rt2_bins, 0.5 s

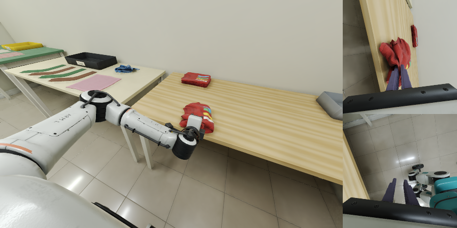R 266 -323 191, 0 0 -100, -92 39 0, 26. L 585 82 48, 91 0 -41, 41 0 91, 8. Base. Head 24 40. Camera 148 35 448, 70 31 -64, 41 -91 0

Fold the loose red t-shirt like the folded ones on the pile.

0 128 128 128 128 128 128 203 124 123 121 128 118 128 245 128 128 128 128 128
